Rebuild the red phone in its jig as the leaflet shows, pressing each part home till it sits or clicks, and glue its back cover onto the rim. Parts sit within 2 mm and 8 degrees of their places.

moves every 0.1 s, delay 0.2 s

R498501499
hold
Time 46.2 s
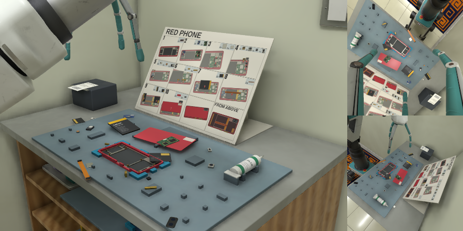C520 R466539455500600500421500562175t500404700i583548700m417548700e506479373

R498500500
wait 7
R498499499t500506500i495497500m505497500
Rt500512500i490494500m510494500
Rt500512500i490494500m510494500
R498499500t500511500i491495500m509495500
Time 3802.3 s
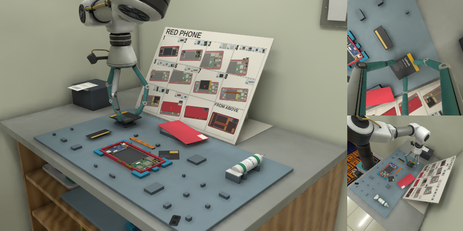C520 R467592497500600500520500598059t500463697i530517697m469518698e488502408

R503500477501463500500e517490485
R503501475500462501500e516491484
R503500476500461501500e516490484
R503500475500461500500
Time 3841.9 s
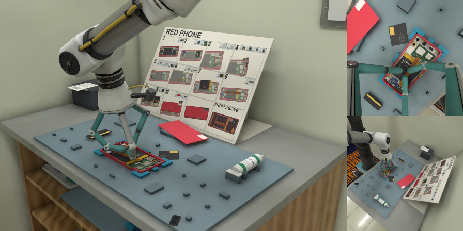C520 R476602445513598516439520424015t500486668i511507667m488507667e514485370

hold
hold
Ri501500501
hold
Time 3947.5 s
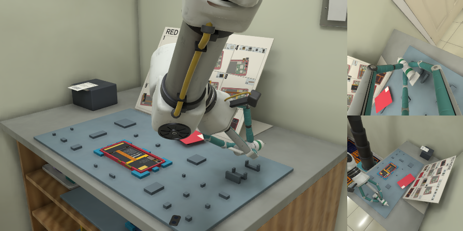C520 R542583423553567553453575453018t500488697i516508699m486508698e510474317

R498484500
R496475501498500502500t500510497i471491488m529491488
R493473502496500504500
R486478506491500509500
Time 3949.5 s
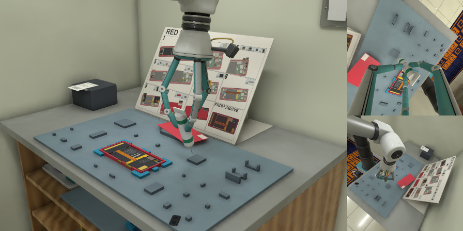C520 R508575433487598485430480431018t500488697i515509699m486509699e519460358

R479501508487500513500i470492487
R484501506491500510500
R489501503493501507500e492509528
R493500502
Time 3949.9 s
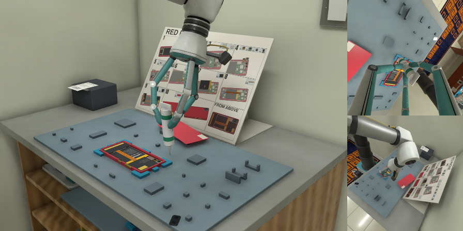C520 R499575435470590468436456437018t500488697i515509699m486509699e517464375

hold
Rt501505498
Ri469492488
hold
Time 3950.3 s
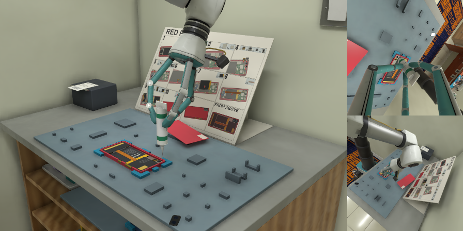C520 R497575436466587464438450439018t500488697i515509699m486509699e515465381

hold
Rt501505499
Rt501505499
Rt501505499
Rt501505499
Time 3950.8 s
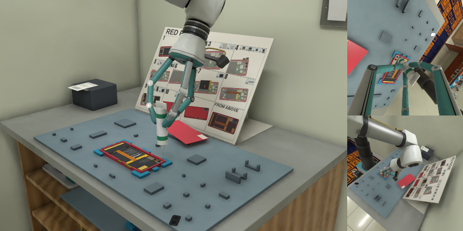C520 R497575436466587464438450439019t500487697i515509699m486509699e515465381

Rt501505499i469493487
hold
Rt501505498
Rt501505498
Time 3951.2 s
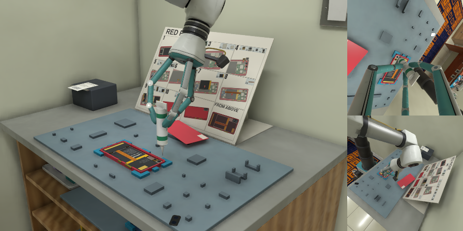C520 R497575436466587464438450439019t500487698i515509699m486509699e515465381

hold
Rt501504499
Rt501504499
Rt501504499
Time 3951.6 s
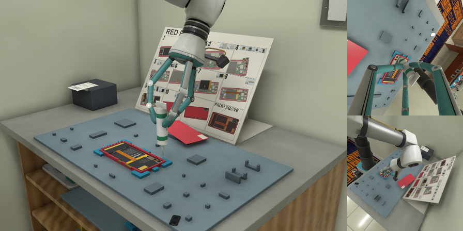C520 R497575436466587464438450439019t500487697i515510699m486509699e515465381

Rt501505499
Rt501505499
Rt501505499
Rt501505499
Rt501505498
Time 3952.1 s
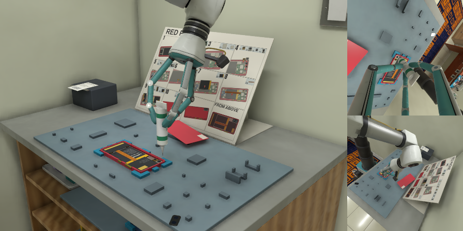C520 R497575436466587464438450439019t500487698i515510699m486509699e515465381

Rt501505498
Rt501504498
R499502499502500499500t501504499
R499504499503500499500t501504499
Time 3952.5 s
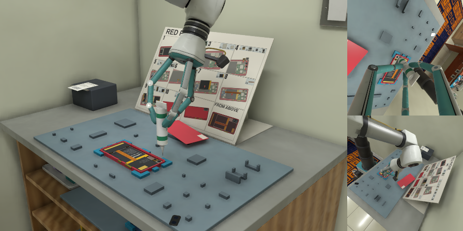C520 R497575436466587464438450439019t500487698i515510699m486509699e515465381

R498506499504500498500t501504499
R498507499504501498500t501505499
R498507499t501505499
R498506500t501505499
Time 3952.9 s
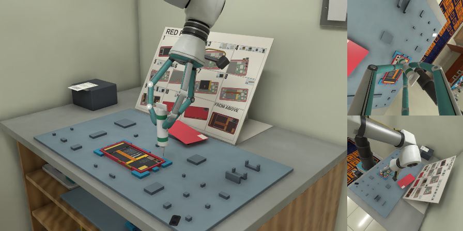C520 R497576436467588466438452438019t500487698i515509699m486509699e516465379

R497504502501500500500t501504499
R494502504t501504499
R492501507t501504499
R490500508t501505499
